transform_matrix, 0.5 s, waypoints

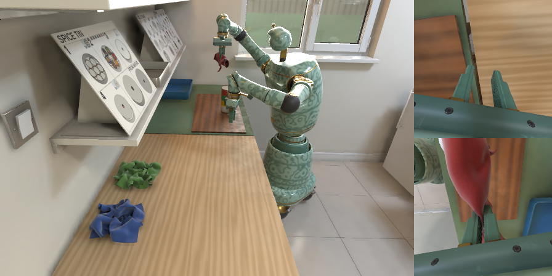R 499 -171 339, 0 0 -100, 100 0 0, 6. L 532 296 108, 0 0 -100, 50 87 0, 29. Base. Camera 880 1536 676, -15 -87 -47, -99 16 2
right matrix: 0.000 1.000 0.002 0.499 1.000 0.000 -0.001 -0.171 -0.001 0.002 -1.000 0.339; gripper: 0.006
left matrix: -0.868 0.497 0.002 0.532 0.497 0.868 0.000 0.296 -0.002 0.001 -1.000 0.108; gripper: 0.029
base: 0.000 0.000 0.000

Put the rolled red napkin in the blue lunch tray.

right matrix: 0.000 1.000 0.003 0.498 1.000 0.000 0.000 -0.170 0.000 0.003 -1.000 0.339; gripper: 0.004
left matrix: -0.868 0.497 0.002 0.532 0.497 0.868 0.000 0.296 -0.002 0.001 -1.000 0.109
base: -0.001 -0.018 0.006
